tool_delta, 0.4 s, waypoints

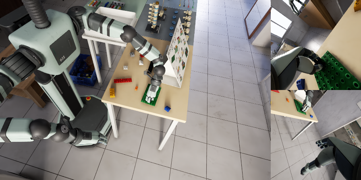R -171 756 238, 0 100 0, 98 0 18, 81, tips 13 -10 103, 18 89 104, 3 90 105, -11 90 102. L 113 877 548, -1 100 -2, 36 3 93, 10, tips 13 -28 104, 20 -51 105, 5 -51 105, -8 -36 47. Base. Camera 908, 2 82 57, 100 -3 0

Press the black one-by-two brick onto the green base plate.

R500500500 L500501508500500500490t504472487i498516493m499515493r500499500 B500500500
